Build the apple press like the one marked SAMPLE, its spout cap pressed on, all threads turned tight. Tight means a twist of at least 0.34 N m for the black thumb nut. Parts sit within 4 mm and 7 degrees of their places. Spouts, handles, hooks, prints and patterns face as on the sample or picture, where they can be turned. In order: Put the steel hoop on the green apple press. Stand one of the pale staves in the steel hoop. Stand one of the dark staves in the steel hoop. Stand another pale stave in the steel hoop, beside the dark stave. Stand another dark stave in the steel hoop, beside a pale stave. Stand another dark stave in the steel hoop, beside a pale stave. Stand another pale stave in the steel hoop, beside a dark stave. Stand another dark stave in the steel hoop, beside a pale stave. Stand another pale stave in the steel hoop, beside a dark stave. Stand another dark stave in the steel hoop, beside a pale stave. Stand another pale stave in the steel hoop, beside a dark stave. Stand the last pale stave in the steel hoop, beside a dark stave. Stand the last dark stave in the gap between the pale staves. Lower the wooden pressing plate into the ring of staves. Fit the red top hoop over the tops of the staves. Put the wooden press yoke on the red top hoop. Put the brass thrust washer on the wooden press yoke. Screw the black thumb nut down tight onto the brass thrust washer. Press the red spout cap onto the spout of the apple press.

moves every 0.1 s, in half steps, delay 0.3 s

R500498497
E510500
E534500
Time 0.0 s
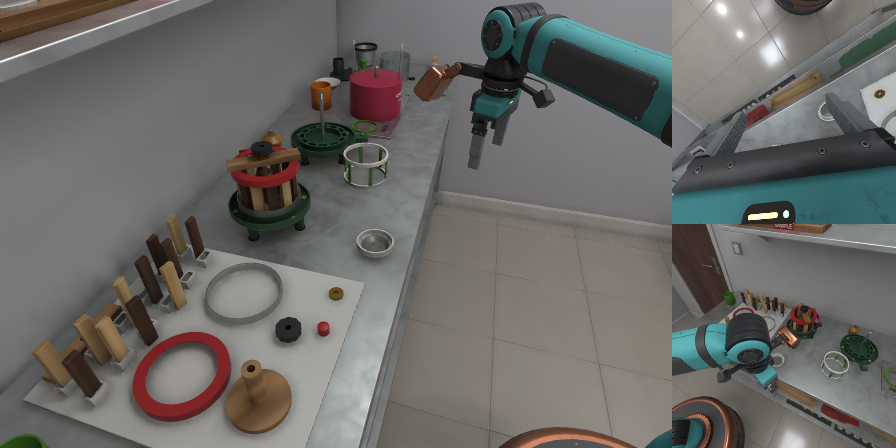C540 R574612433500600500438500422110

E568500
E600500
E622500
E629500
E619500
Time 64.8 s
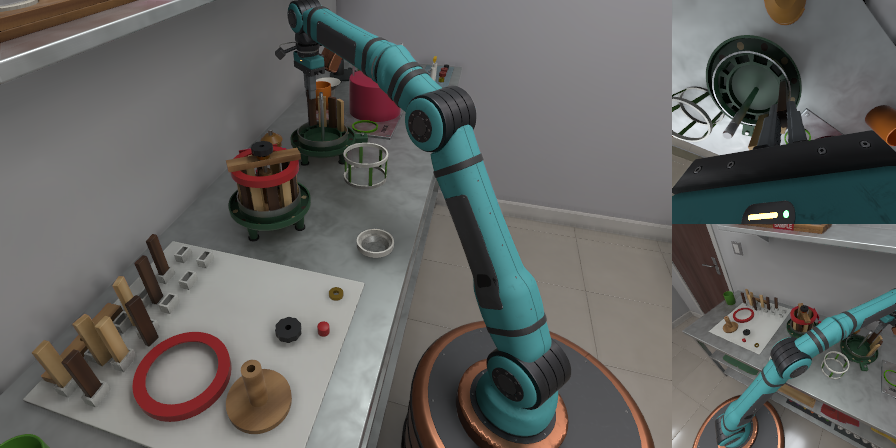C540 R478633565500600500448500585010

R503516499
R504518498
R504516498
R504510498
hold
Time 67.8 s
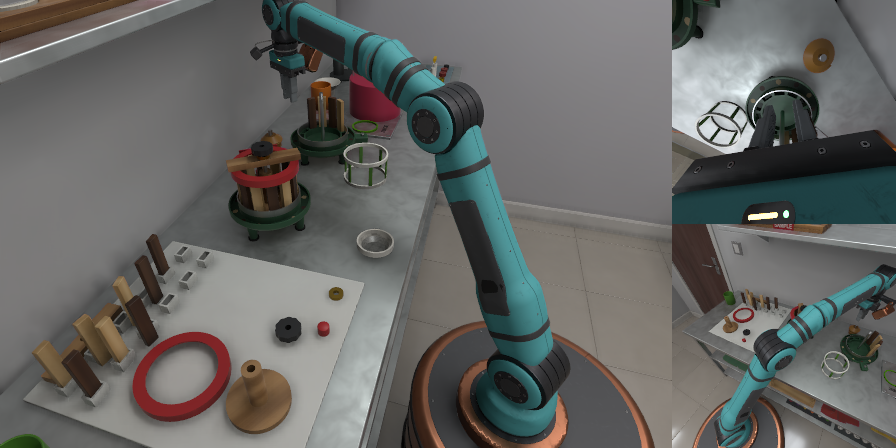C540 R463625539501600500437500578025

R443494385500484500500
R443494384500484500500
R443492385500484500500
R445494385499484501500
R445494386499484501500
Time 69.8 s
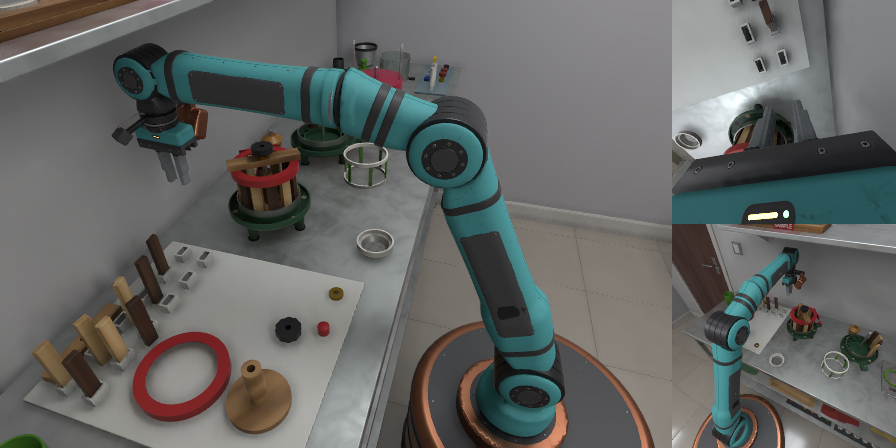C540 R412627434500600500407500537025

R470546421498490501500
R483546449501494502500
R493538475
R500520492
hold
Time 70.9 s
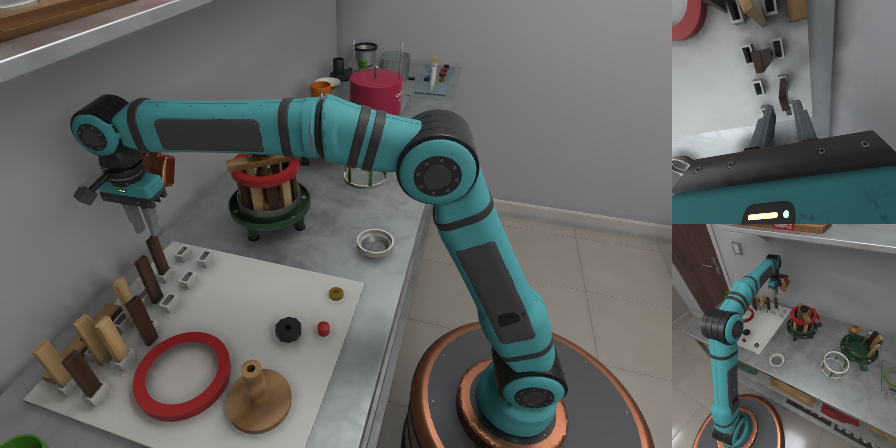C540 R401640410500600500403500526025

R501538498
R502526499
R504512499
hold
hold
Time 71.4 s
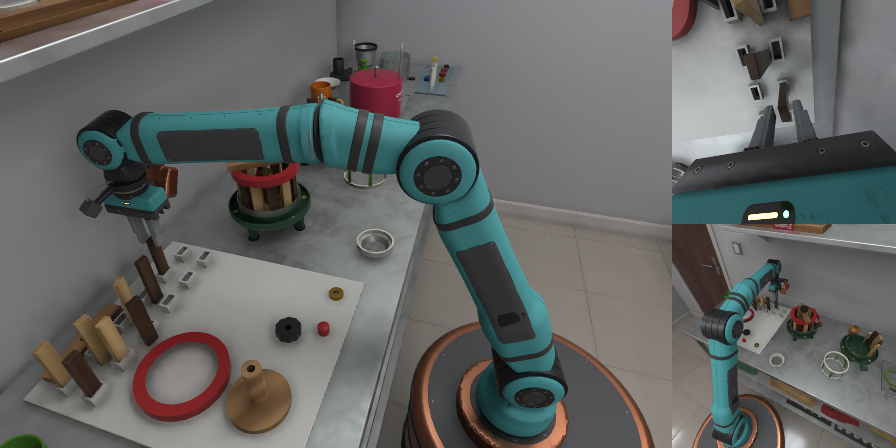C540 R401647410500600500403500526025

R502496499500502500475
hold
hold
hold
hold
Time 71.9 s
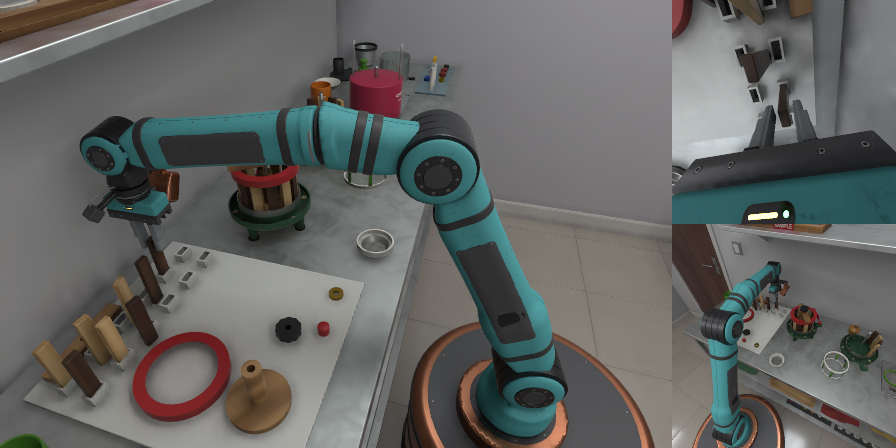C540 R401649410500600500404500526017

hold
R501482498
R501464498
R502442499
R504432505500498500500
R512428528
R519434555500496500500
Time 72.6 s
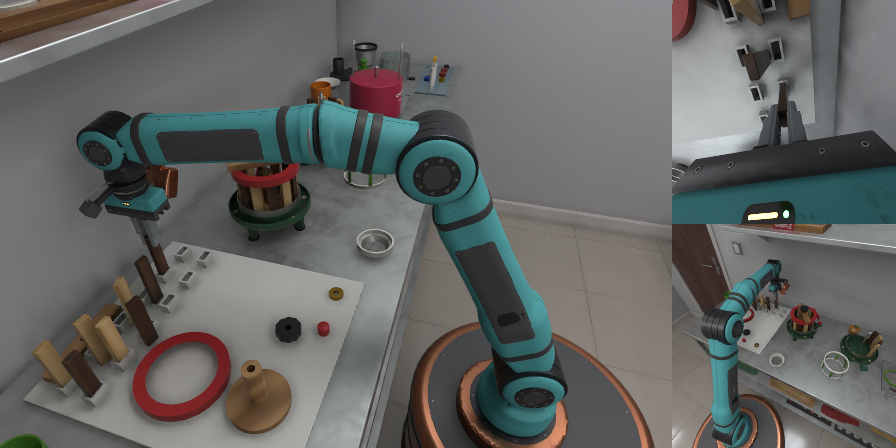C540 R401646410500600500404500527010

R527448586
R535462607500496500500
R537474619500494500500
R539478622500494500500
R540482622500494500500
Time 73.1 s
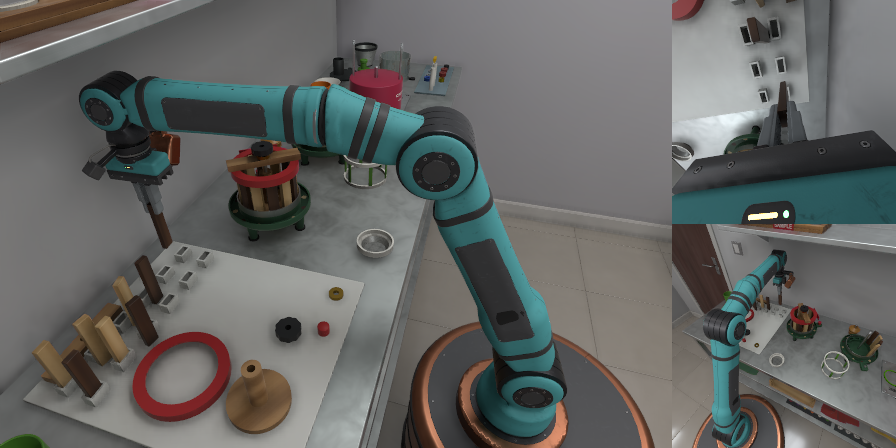C540 R404632421500600500403500525010

R543486623502494500500
R544488623502494500500
R544488621502494500500
R547486621500494500500
R547486619500494500500
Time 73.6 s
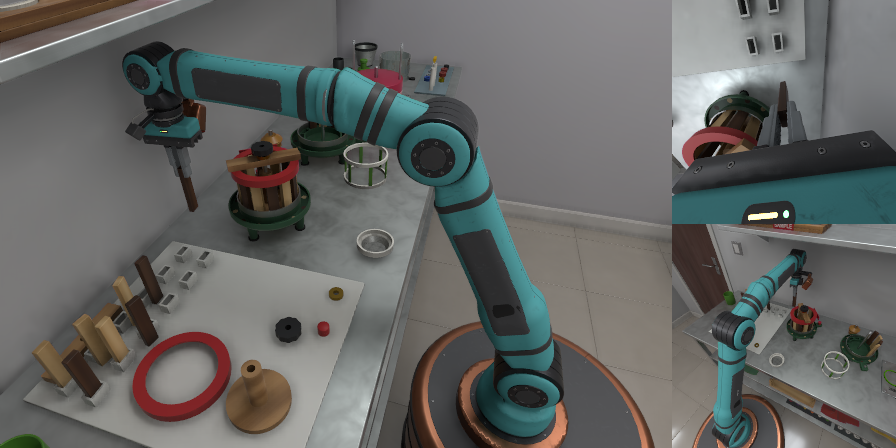C540 R413628449500600499402500520010

R554488618502494500500
R558488616502494500500
R569488610502494502500
R577488606500494502500
R584488597500494500500
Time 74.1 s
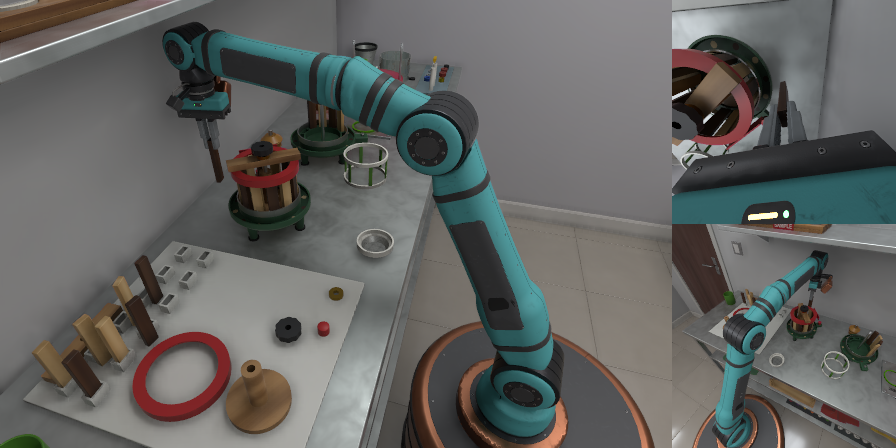C540 R424626477500600499401500515010

R591490593502494500500
R595492589502494500500
R600492585502494500500
R603492582500494500500
R604492581500492500500
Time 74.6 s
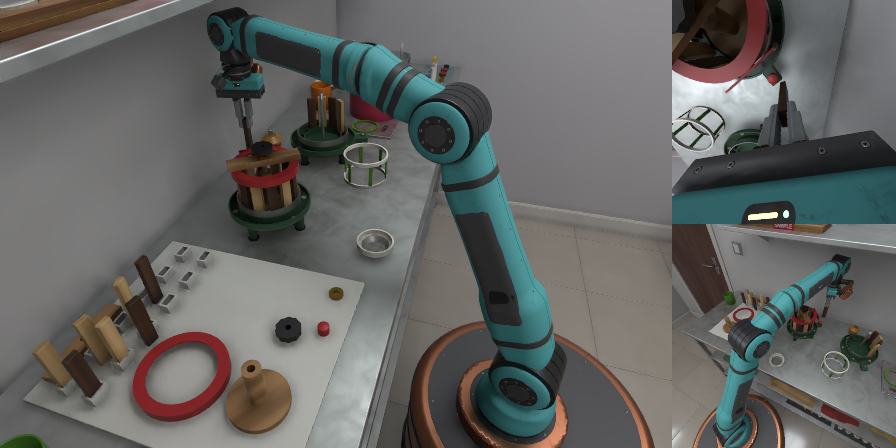C540 R441624501500600500401500511010

R607494579
R606496579502494498500
R607494576502494498500
R606494577502492500500
R607498576500494500500
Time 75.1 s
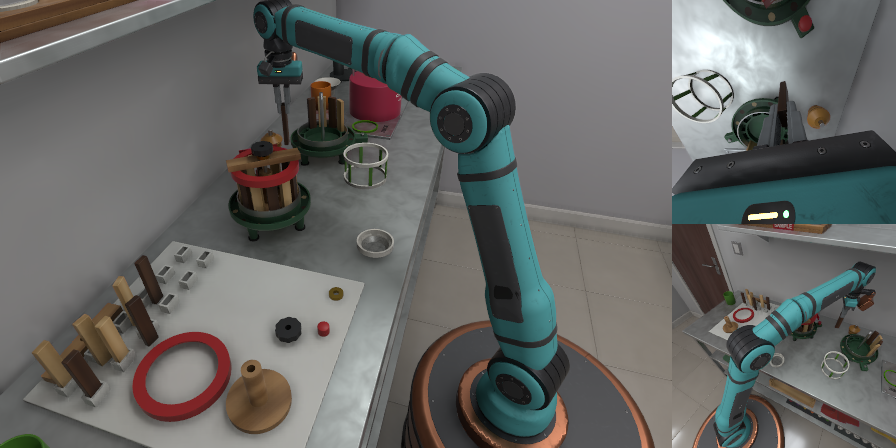C540 R465624520499600499400499506010

R606502577500494500500
R601506578500494500500
R595510575502494500500
R580520566
R563528551502496498500
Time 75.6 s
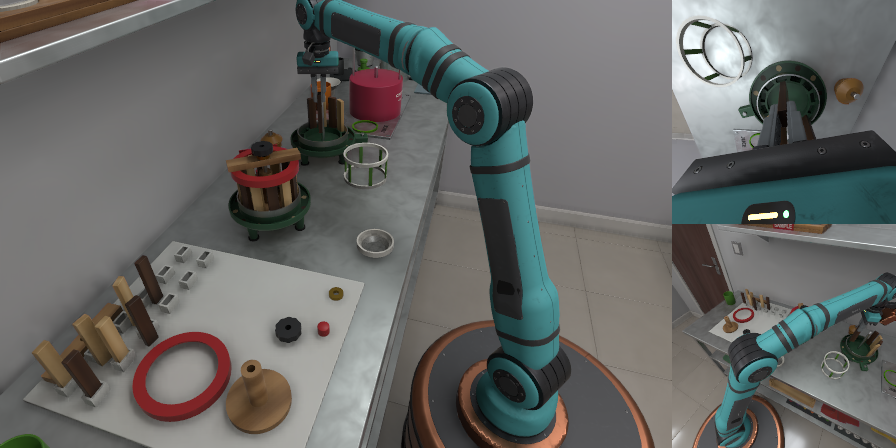C540 R488624538499600499400499500010

R541532533
R524530514
R510518504500500500500
hold
hold
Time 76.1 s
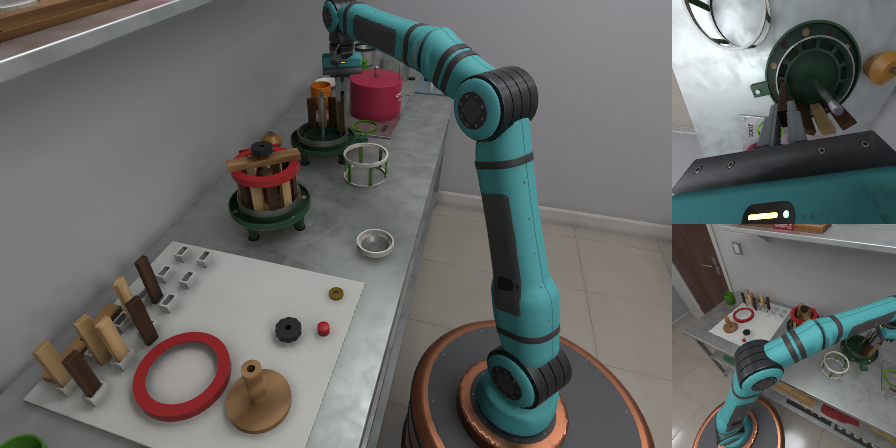C540 R503630551500600500400500497010

hold
R502504498
R502512500
R502518500
R502518498
R502518498
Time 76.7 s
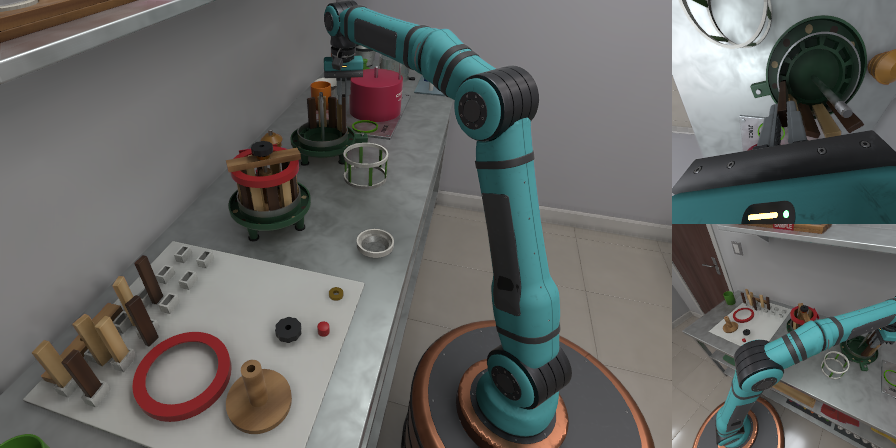C540 R504632551500600500400500497010

R502516498
R502514498
R502510498
R502506498
hold
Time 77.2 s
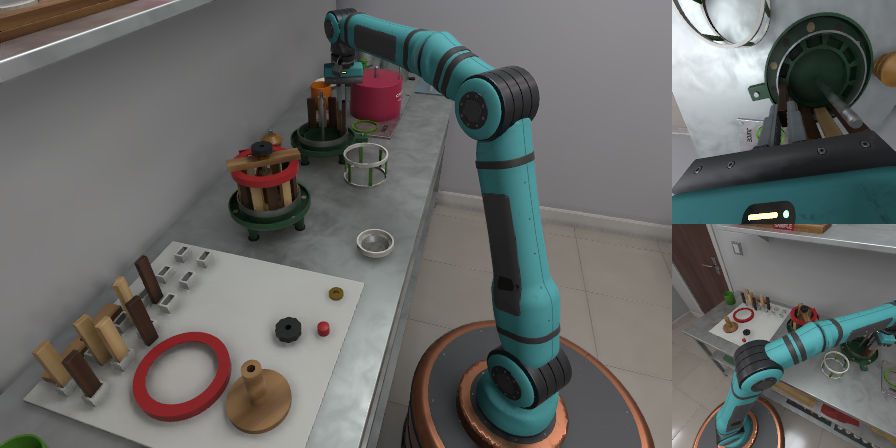C540 R504637551500600500400500497010

hold
hold
R502496498500500500515
hold
hold
hold
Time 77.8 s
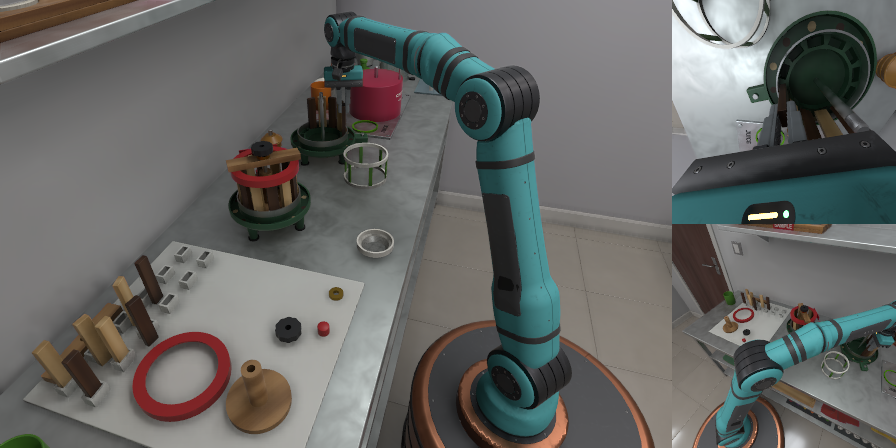C540 R504639551500600500400500497010

hold
hold
hold
R504480498
R502462496
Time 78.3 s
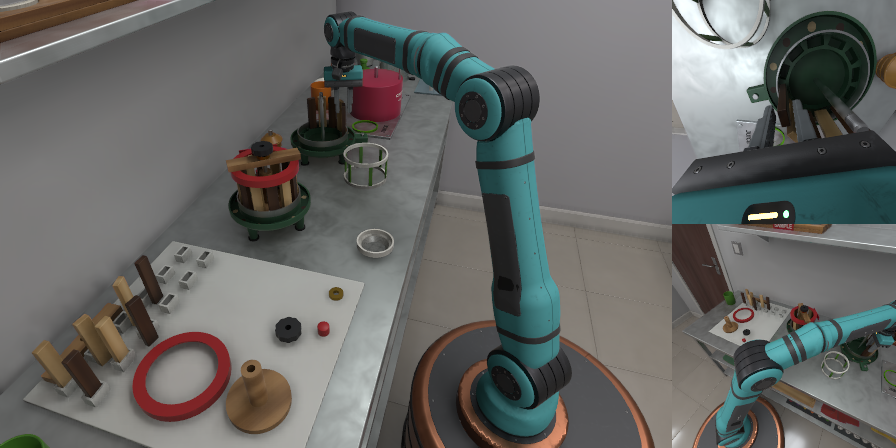C540 R503639551500600500400500497025

R500442482
R495436462502502500500
R486440430504502500500
R476456403506504498500
R468472385508506498500
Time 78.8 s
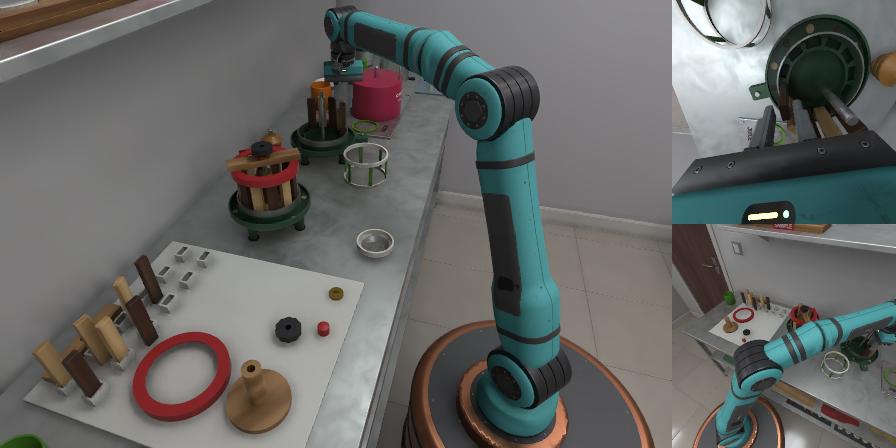C540 R503634550500600500400500497025

R464480379506506498500
R464486378504506498500
R463488378504506500500
R462488379504506500500
R461488377504506500500
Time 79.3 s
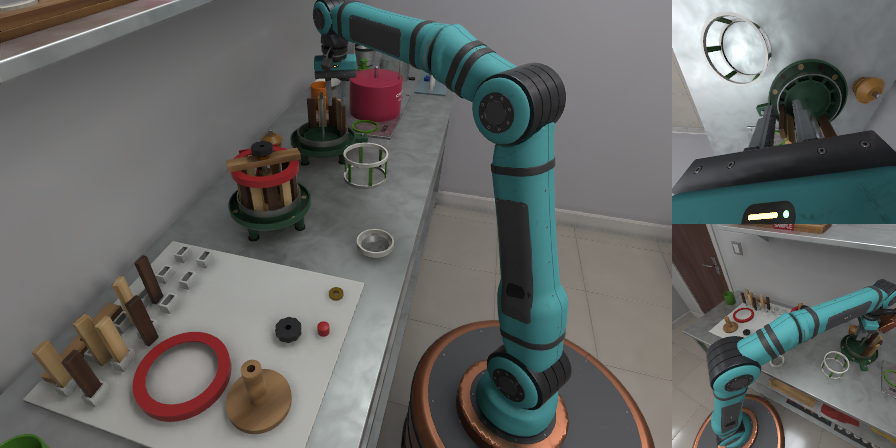C540 R497624529501600505400501501025

R461490377
R460492378502504500500
R461492378502506500500
R459492378504506500500
R457492379502506500500
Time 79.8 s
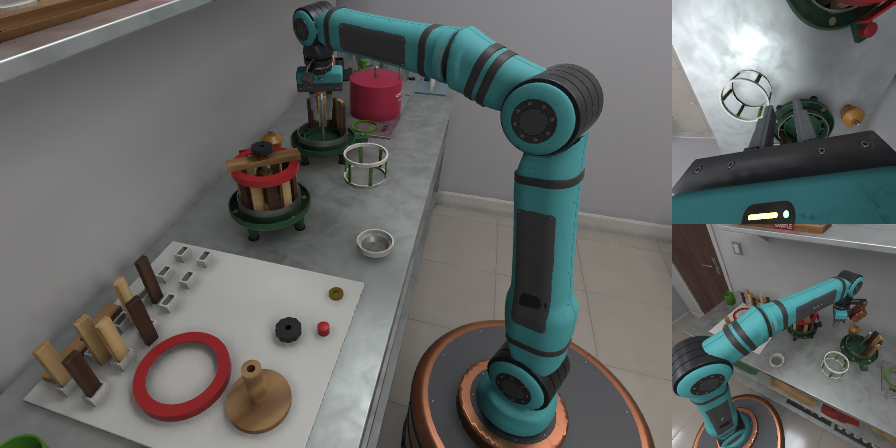C540 R488623502503600508400502505025

R456494379502506500500
R453496382502506502500
R452500382502504502500
R447502383502504500500
R442502384502506500500
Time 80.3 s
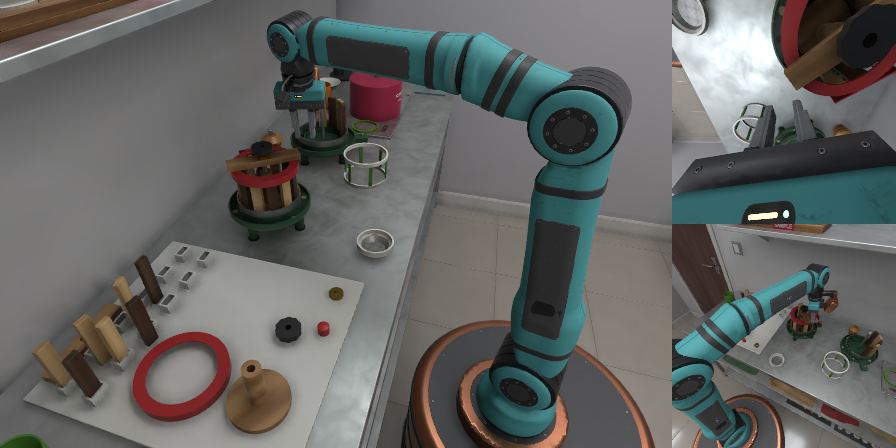C540 R478621474504599511401503510025

R438504387502506500500
R435504390502506502500
R432504393
R431506393500506502500
R428508394500506500500
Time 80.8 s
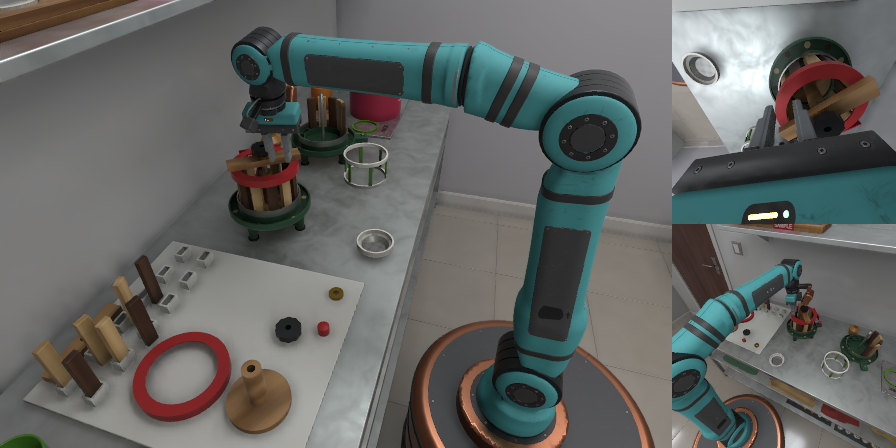C540 R465622448504599513401502514025

R428508394502506500500
R426506395502504500500
R425506396502506502500
R427506396
R427508395502506502500
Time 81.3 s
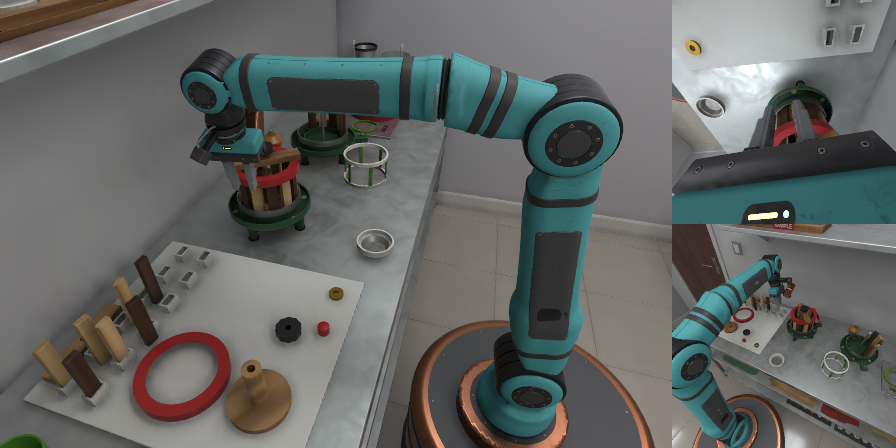C540 R449624424505599515402502519025

R426508395502506500500
R425508396502506500500
R426508396502504500500
R427506396504504501500
R426506397504506501500
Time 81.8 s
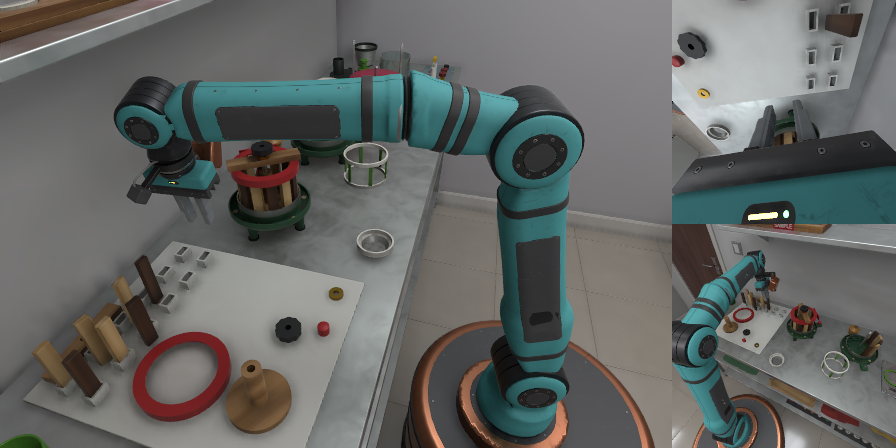C540 R432626400505598517403501523025

R426510397504506501500
R427514399504506501500
R429518402506506500500
R439530413506504498500
R449542430506504498500
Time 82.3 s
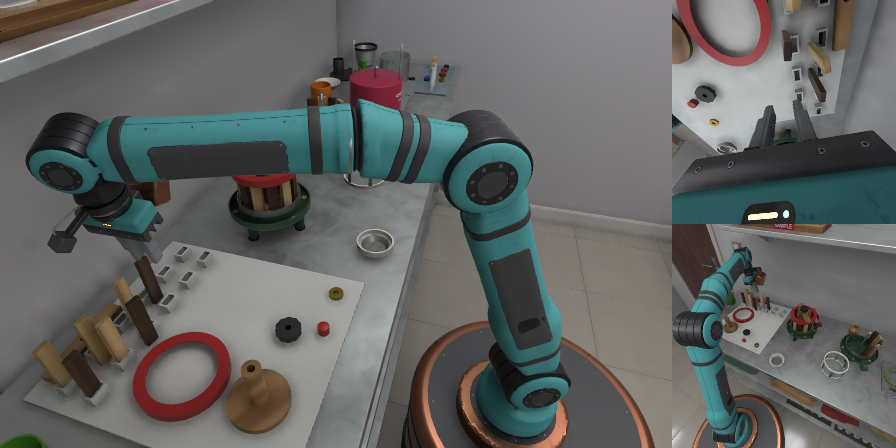C540 R414629377506598520404501527025

R470542457
R486534477
R498518494
R502508499
hold
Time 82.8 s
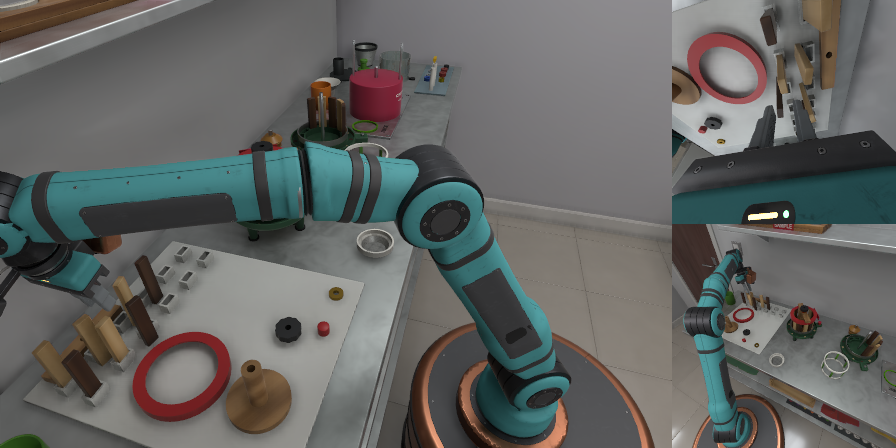C540 R400636358508597525405500530025

hold
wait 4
R503496501
hold
hold
hold
